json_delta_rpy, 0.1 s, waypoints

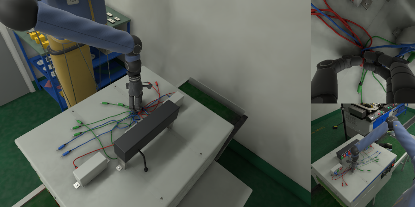R 781 -124 16, 22 -4 -98, 53 -84 16, 2, tips 0 -14 156, 15 11 158, -15 11 158. Base. Camera 1302 -660 887, -41 54 -74, 73 68 9

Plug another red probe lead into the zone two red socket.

{"arm": {"position": {"x": -0.6, "y": 1.9, "z": -2.8}, "rotation": {"roll": 0.1, "pitch": -0.1, "yaw": 0.0}, "grip": 0.05, "thumb": {"thumb_x": 0.0, "thumb_y": -3.0, "thumb_z": 2.2}, "index": {"index_x": 0.0, "index_y": 4.3, "index_z": 2.4}, "middle": {"middle_x": 0.0, "middle_y": 4.3, "middle_z": 2.8}}, "base": {"forward": 0.0, "left": 0.1, "turn_left": 0.0}}
